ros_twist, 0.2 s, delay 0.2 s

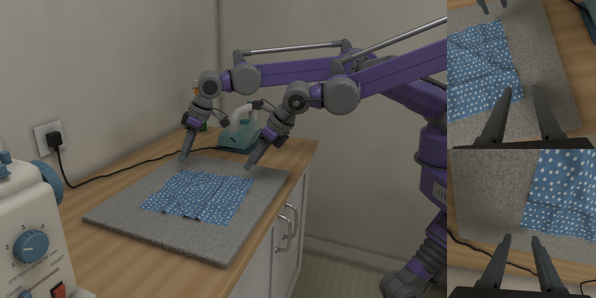R 726 -408 71, 34 -17 -93, 52 86 3, 36. L 555 -275 72, 35 -38 -86, -77 -63 -3, 35. Camera 900 514 457, -29 -88 -37, -95 32 -2

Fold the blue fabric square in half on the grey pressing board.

right_twist: {linear: {x: -0.002, y: -0.003, z: -0.069}, angular: {x: 0.00, y: 0.00, z: 0.00}}
right_gripper: {position: 0.036}
left_twist: {linear: {x: 0.000, y: 0.004, z: -0.069}, angular: {x: 0.00, y: 0.00, z: 0.00}}
left_gripper: {position: 0.035}
